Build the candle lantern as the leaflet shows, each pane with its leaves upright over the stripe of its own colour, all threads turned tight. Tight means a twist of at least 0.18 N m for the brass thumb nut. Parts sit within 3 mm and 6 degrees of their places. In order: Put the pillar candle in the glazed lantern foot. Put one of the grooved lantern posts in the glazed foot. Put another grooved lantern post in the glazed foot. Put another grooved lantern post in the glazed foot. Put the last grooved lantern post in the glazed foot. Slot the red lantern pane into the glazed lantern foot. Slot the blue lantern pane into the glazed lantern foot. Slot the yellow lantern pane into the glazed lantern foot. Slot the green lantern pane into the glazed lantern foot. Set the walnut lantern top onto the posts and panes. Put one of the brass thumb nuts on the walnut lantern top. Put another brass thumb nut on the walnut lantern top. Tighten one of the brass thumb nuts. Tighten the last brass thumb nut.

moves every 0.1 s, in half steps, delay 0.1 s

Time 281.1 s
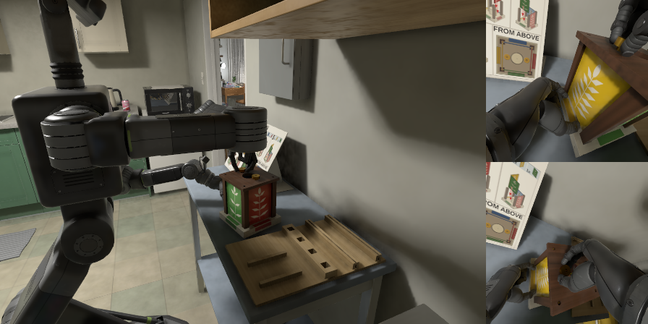C520 R498583473500600500599500513023t517528625i524565625m505566625r490543556l478542552e502531398 L493622480544564437418501443038t517490624i516417626m506456573r490460565l479461558e375605503

R500500496500388500500t499496499i500503500m500503500e517496399
R500500496500388500500i500501500
R501498497501392502500r500500501l500500501
R499500498501400502500i500501500m500501500r500499502l500500503e502496446
R502498499501408502500r500498506l501498505
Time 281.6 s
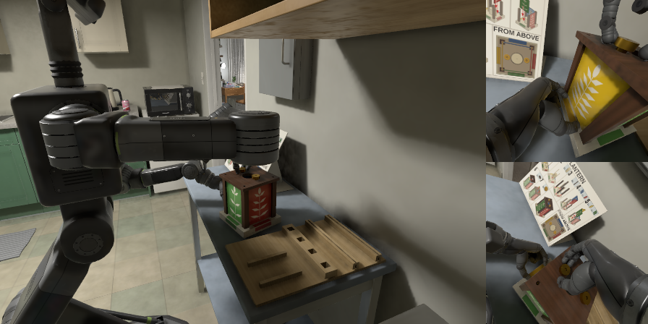C520 R498583472500600499554501584030t516524624i524569625m505569625r490543557l478542552e506529375 L493622480544564437418501443038t517490624i516417626m506456573r490460565l479461558e374604504

R503498501501412502500m501501500r500499504l500499503
R503498501501416502500m501500500r500498507l501498505
R503500501501418502500t499503500i500496500m501496500r500499505
R500500500501416502500
R498498501503426501500m500496500
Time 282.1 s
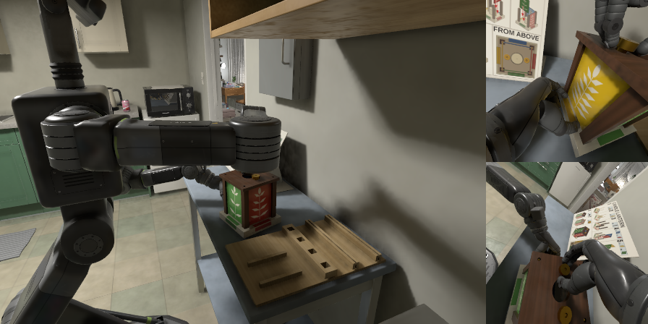C520 R499583472500600499473501596028t515525624i524568625m507568625r490540566l479539559e506531372 L493622480544564437418501443038t517490624i516417626m506456573r490460565l479461558e375605504

R498498501503444501500t500503500i500496500m500496500
R500498500500492500500
R502500499500546500500t500503500e502474476
R501498497500578500500t500501500i499500500
R498498497500584500500t501508498i499497499m499496498r500500498l500500498
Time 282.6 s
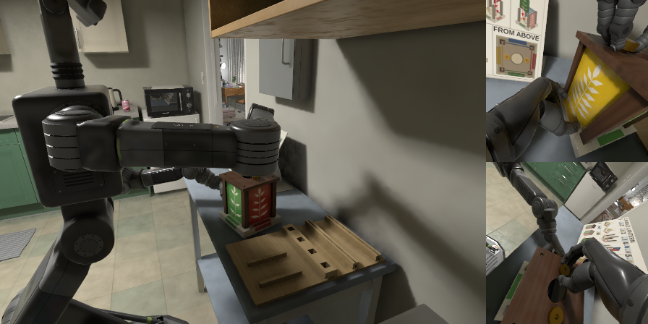C520 R499584473500600500458500591021t515528624i524564625m507563625r490540566l479539559e506534375 L494622480544564437418501443039t517490624i516417626m506456573r490460565l479461558e375605504

R496498497500582500500t502515496i499493498m499493497r500500497e500476484
R497498499500582500500t502514496r500500497l501500497
R500498500502584499500i499493498m500492497r500500497
R500498500502588499500t502512497r500500497l501501497
R500498500500598500500t502511497r500500497
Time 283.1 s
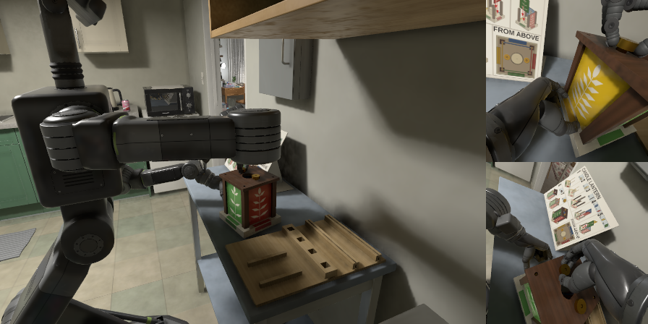C520 R498584472500600500536500593018t515530624i523563625m506563625r490540562l479539556e506528372 L493622480544564437418501443038t517490624i516417626m506456573r490460565l479461558e375605504

R500498500500606500500i499494499m500493498r500500497l500500498
R500498500500608500500t502510498i500495499r500500497l500500498
R500498500500608500500t503509498l500500498e485502596
R502498499499608498500t504508498i499497499m499494498r500501498l500501498
R502498499497600499500t503505499i499498500m499496499l500500499e476494592
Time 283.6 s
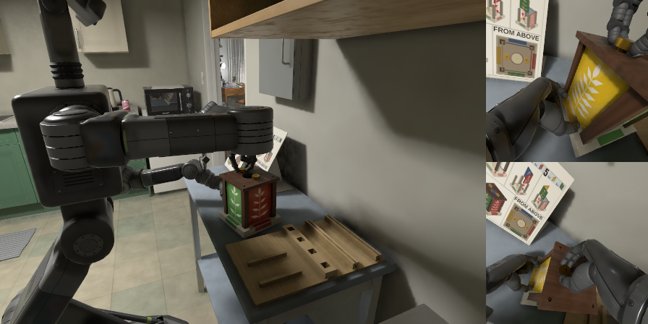C520 R498583472500600501596500528018t513530624i524562625m507563625r490540558l479540553e504529389 L493622480544564437418501443038t517490624i516417626m506456573r490460565l479461558e375605504

R499498498498576501500t501501500i499499500m500501500r500500501l500500501e476480573
R500498500500550500500t501500500i500501500m501503501e482474549
R500498500500524500500t502499500m501503500
Rt502498500i500502500m500503500
Rt502498500i500503500m500503500
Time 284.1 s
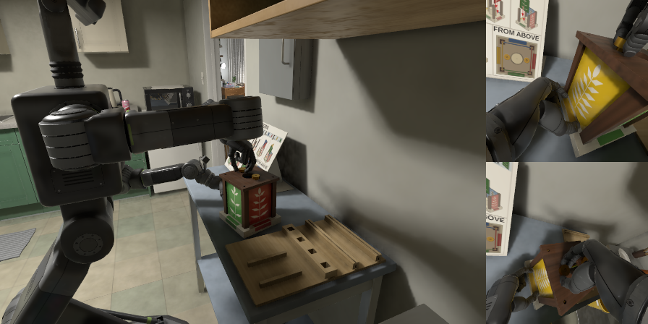C520 R498583472501600500598499480021t511528624i524564625m507565626r491540559l479540553e500526404 L493622480544564437418501443038t517490624i516417626m506456573r490460565l479461558e375605503

Rt502495500i500506500m500505500r500500502l500500502
Rt502497500m500504500
hold
R500500500500490500500r500500502l500500502
R500500500500464500500
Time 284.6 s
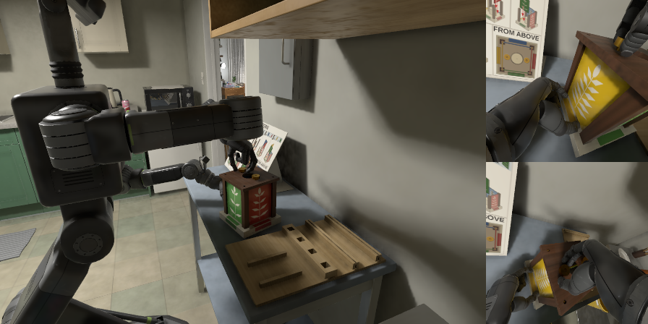C520 R498583473500600500598500480032t514524624i524570625m507570626r491540561l478540555e500526404 L493622480544564437418501443038t517490624i516417626m506456573r490460565l479461558e375605504

R501500497500432500500r500500502
R501498497500406500500r500500502l500500502e525484417
R501498497501390502500
R499498498501382502500r500500502e518488396
R498498497500384500500r499500502l501499502
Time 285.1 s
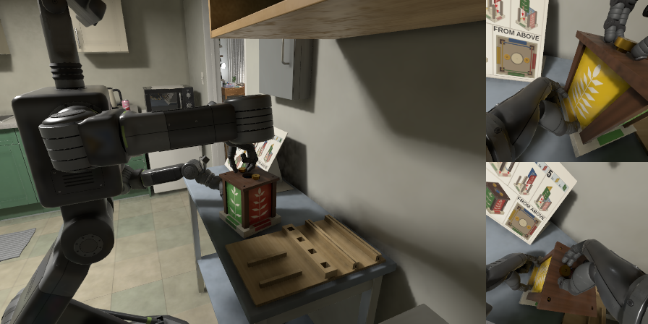C520 R498583473500600499587500550032t514523624i524570625m507570625r491540564l478540558e504524389 L493622480544564437418501443038t517490624i516417626m506456573r490460565l479461558e375605504

R498498497500394500500
R499500498501406502500t501503501i500496500m500496500r500500501
R500498500504426503500t501508501i500491500m500490500
R501498502503446501500t501501500i500499500m500499500
R501498502503472501500t501509498i499495499m499495498r500500499l500500499
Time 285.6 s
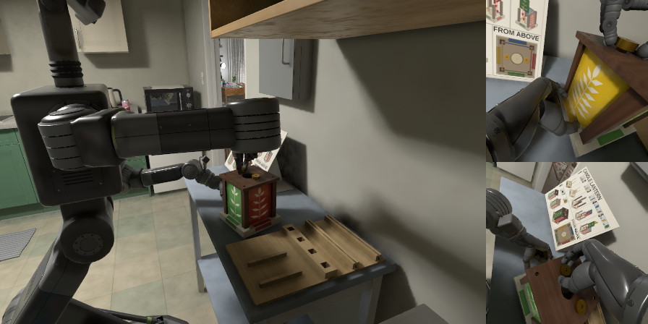C520 R498583472500600499523500597022t515528625i524564626m507565626r490540566l479539560e506523373 L494622480544564437418501443038t517490624i516417626m506456573r490460565l479461558e374604504

R500498500t501517494i499493497m499492496r500500497l500500497
Rt502528490i498486496m499486495l501500497
R500498500500506500500r500500497
R500498500500522500500t502524491r500500497l501501497e499488507
R500498500500544500500m500488495
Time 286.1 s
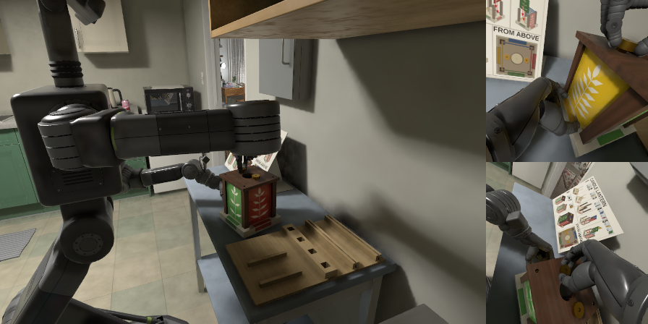C520 R498583472500600500519500598016t516531624i523561625m506563625r490540562l479539557e506524371 L493622480544564437418501443038t517490624i516417626m506456573r490460565l479461558e374604504

R502500499500566500500r500500497l500500498
R503500501500582500500m499487494r500500497l500500498
R504500500500590500500e496498559
R504498500500590500500t507524491i499491497m499486494r500501498l500501498
R504498500500586500500
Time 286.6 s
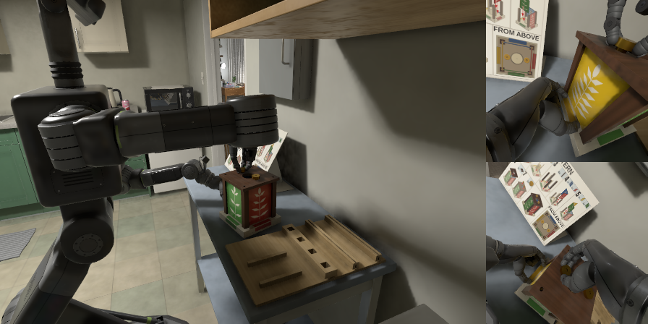C520 R498583473500600500573500568015t510532623i524560624m506564625r491540558l479540553e505522379 L493622480544564437418501443038t517490624i516416626m506456573r490460565l479461558e375605504

R504498500498578501500t511523492i498492497r499501499e486500574
R505498497497562499500
R504498495497544499500t509515496i498496499m499491497r500501499l500501499
R504498495500526500500t503504499i500499500m500498499r501500500l500501500
Rt501499500i500501500m500501500l500499500
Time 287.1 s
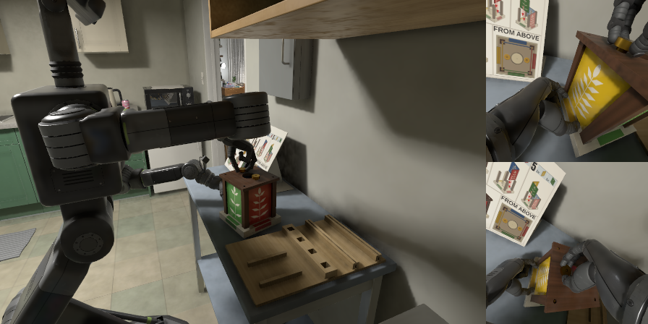C520 R498583473501600500598499522015t507532623i524559624m506565625r490541557l478541551e503523394 L493622480544564437418501443038t517490624i516417626m506456573r490460565l479461558e375605503

Rt502499500i500502500m500501500l500499501
Rt502499500i500503500m500502500
Rt501499500i500502500m500503500
Rt502495500i500507500m500505500r500499502l501500502
Rt505494501i499508501m500503500r499499502l501498503
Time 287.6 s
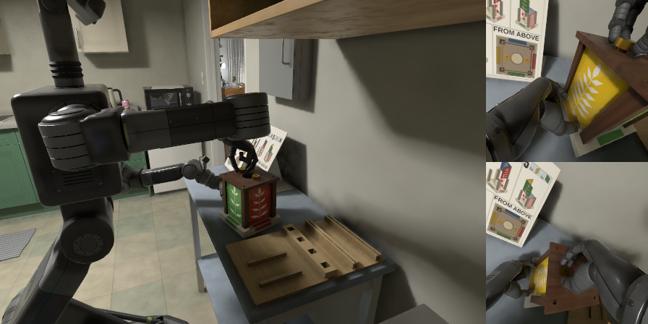C520 R498583473500600500598500519022t508528623i525563625m507568625r491541557l478540552e503523395 L493622480544564437418501443038t517490624i516417626m506456573r490460565l479461558e375604504

Rt506495501r499500505l500499505
Rt504498501r499500504
R499500498500492500500t502500500r500499503
R501500497500474500500r500500502l501500502
R501500497500452500500r500500502
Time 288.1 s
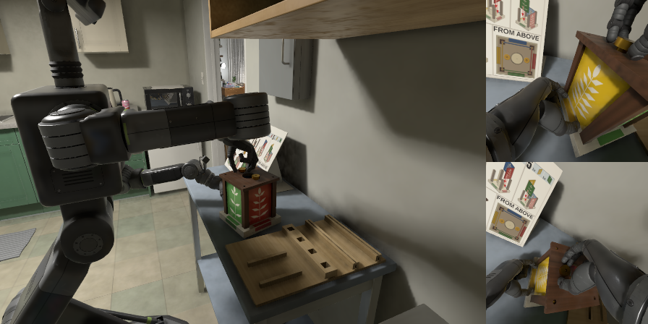C520 R498583473500600500597500523032t514523624i524570625m507570625r490539563l478539558e503523395 L493622480544564437418501443038t517490624i516417626m506456573r490460565l479461558e374604504

R501498497500430500500t501500500e512492439
R501498497500418500500r500500502l500500501
R500498496501412502500
R498500497501412502500r500501501
R499498498501418502500e502498451
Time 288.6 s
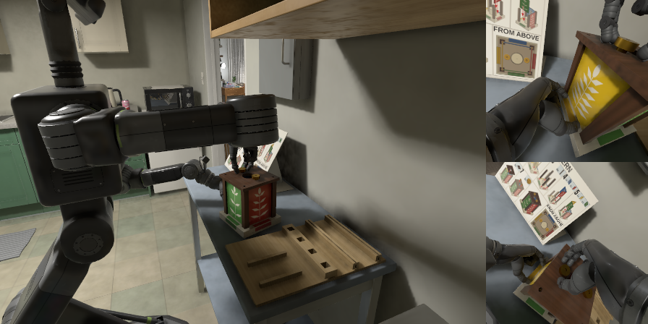C520 R498583472500600499563500578032t515523624i524570625m507570625r490540566l479539559e505522380 L493622480544564437418501443038t517490624i516417626m506456573r490460565l479461558e374604504

R500498500501428502500t500503500i500496500m500496500
R500498500501442502500t500509500i500490500m500491500
R502498499503458501500t500502500i499498500m500499500
R502500499502478499500t501510498i499495498m500496498r500500499l500500499
Rt502518494i498492497m499492496r500500497l500500497
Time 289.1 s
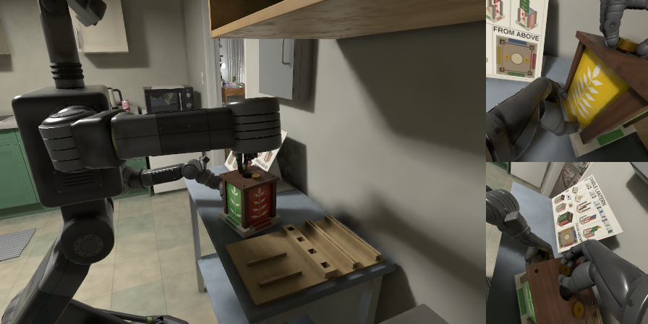C520 R498583472500600500516500599023t515528624i524565626m507566625r490540566l479539560e506523372 L494622480544564437418501443039t517490624i516417626m506456573r490460565l479461558e375605504

R500498500t502521493i499489497m499489496l501500497
R500498500500506500500t501517495i499491498m500492498r500500497
R500498500500524500500m500493498r500500497l501501497e499488510
R500498500500546500500
R500498500500566500500r500500497
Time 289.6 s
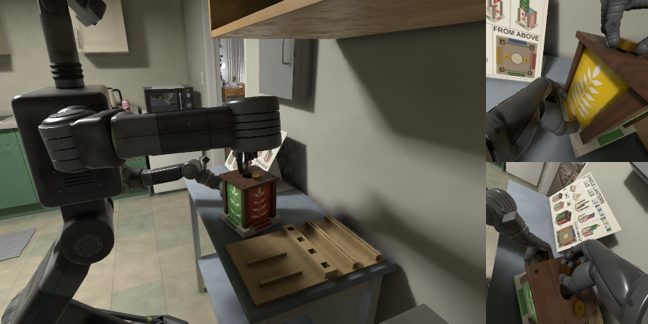C520 R498583472500600500526500597017t514531624i524563625m506563625r490540561l479540555e506522372 L493622480544564437418501443038t517490624i516417626m506456573r490460565l479461558e375605504

R501498502500582500500t504517495r500500497l500500498
R501498502500588500500t506516495l500500498
R501498502500588500500t508518494i498492497m500492497r500501498e494498567
R501498502500586500500t511521493i498491497m500491496l500501499
R500498500499578498500t514523492i498490496m499490495r499501498l500501499
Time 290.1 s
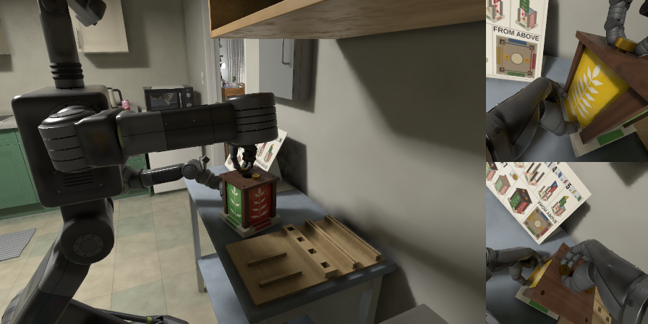C520 R498584472500600500582500557015t507532623i524562625m506562624r490541558l479540552e505522382 L493622480544564437418501443038t517490624i516417626m506456573r490460565l479461558e375605504

R500498500499564498500t516524492i497489496m499491496r499501499e488498560
R499496503500544500500t517523492l500501499
R497496504500522500500i497488496m500494498r500501499
R497498504498508501500
Rt517522492r500501499
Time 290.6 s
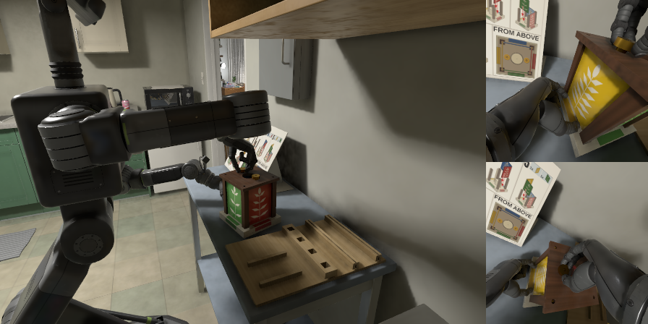C520 R499583472501600500598499520014t508533623i524562625m506560624r490542557l478542551e503522394 L493622480544564437418501443038t517490624i516416626m506456573r490460565l479461558e375605504

hold
Rt512519493i498490496m500494497
Rt507509498i499495499m500497499
Rt499500500i499500500m499500500
Rt500499500i500501500m500501500
Rt500499500i500502500m500502500
Rt501499500i500502500m500502500
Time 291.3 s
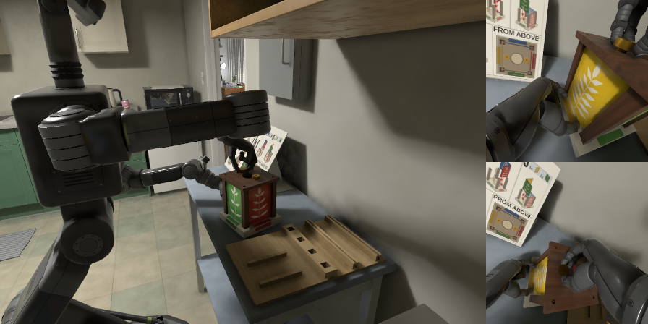C520 R498583472501600500598500519017t507530623i523563625m505562624r490543556l478542551e503522395 L493622480544564437418501443038t517490624i516417626m506456573r490460565l479461558e375605504

Rt501497500i500504500m500503500
Rt505493500i500505500m500507500r500498504l500498504
Rt506493501m501506501r500499504l500499503
Rt505496501r500498507l501498506
Rt503499501i500501500
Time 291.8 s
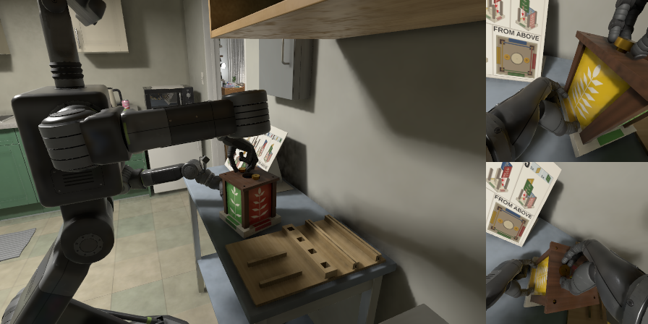C520 R498583473500600500598500519030t512524624i524569625m506569624r490541559l478540554e503522395 L493622480544564437418501443038t517490624i516417626m506456573r490460565l479461558e375605504

R502490499r500499504l500500503 L496502500
R502476499t501500500i500502500m500501500r500500502l500500502 L493494504
R499464494502500499500t501494500i500507500m500507500r500500502l500500502 L488484511
R495460487t501488500i500512500m500512500 L484472516
R492466470503500498500t500487500i500512500m500512500r500500501 L475468516t500501500i500499500m500500501r500500501l500500501
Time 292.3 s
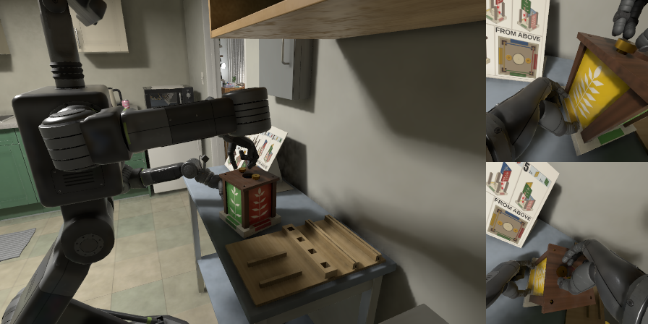C520 R499580473500600500598500519033t515523624i524571625m506571625r490540564l478539558e503520394 L493621481543564437418500443040t516491624i515416626m506456573r490460565l479461558e374604505

R489478451505500497500 L467470514t500501500
R484488431508500493500t500496500e508490441 L457472513m500500501
R479490413510500492500e510488423 L445468517
R476488404510500492500e509492413 L436464520
R478486403510500492500e503496411 L434464521
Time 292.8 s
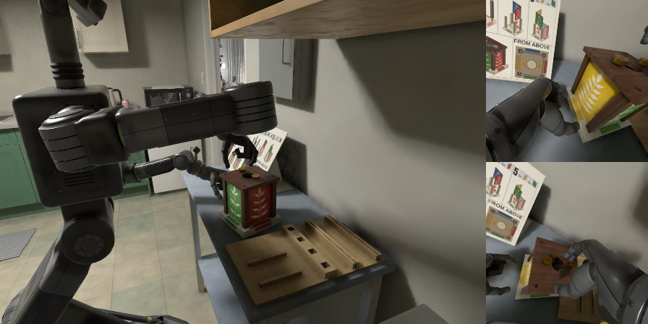C520 R495574459505600505598495519060t515509625i524584625m506584625r490540566l478539559e505517382 L483613486544564437418500443041t515492624i515415626m506456574r490460566l478461559e365601510

R478490411508500493500e499496420 L439468518
R483492425508500493500 L449472515
R488492450 L465478511
R493498467502500499500 L479488507
R498498485 L491494505
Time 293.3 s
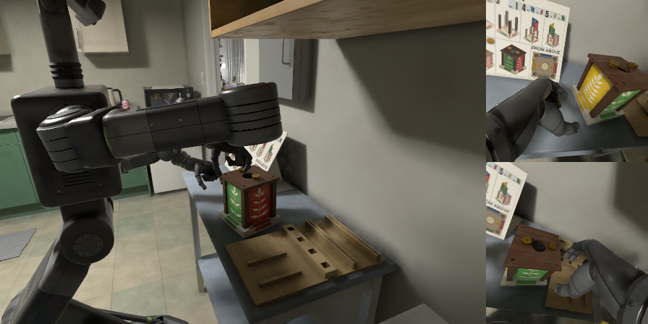C520 R491572440510599513597487519060t515509625i524584625m506584625r490540566l478539559e504516363 L469606490544564437418500443041t515492624i515415626m506456574r490460566l478461559e351594516

L497498502
hold
hold
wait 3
L501498497
hold
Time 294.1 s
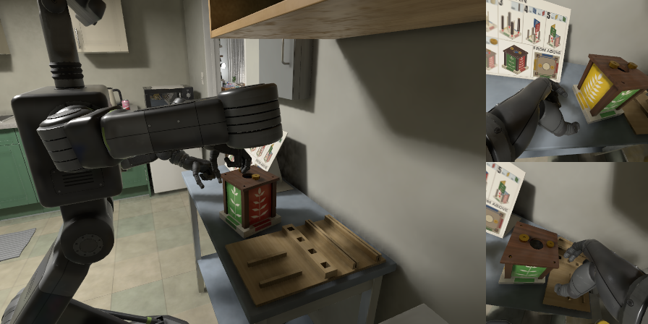C520 R490572437510599513597487519060t515509625i524584625m506584625r490540566l478539559e504516361 L467605491544564437418500443041t515492624i515415626m506456574r490460566l478461559e350593517

hold
hold
hold
hold
hold
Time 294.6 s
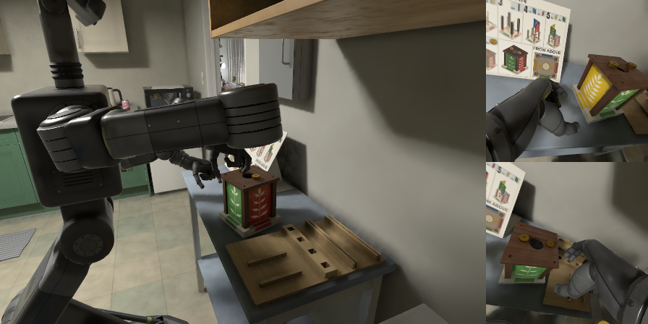C520 R490572437510599513597487519060t515509625i524584625m506584625r490540566l478539559e504516361 L467605491544564437418500443041t515492624i515415626m506456574r490460566l478461559e350593517

hold
hold
hold
hold
hold
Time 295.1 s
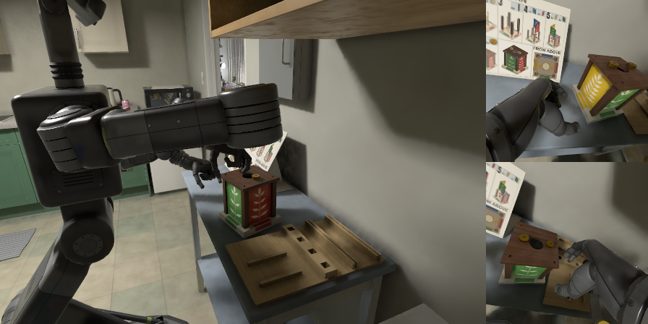C520 R490572437510599513597487519060t515509625i524584625m506584625r490540566l478539559e504516361 L467605491544564437418500443041t515492624i515415626m506456574r490460566l478461559e350593517

done
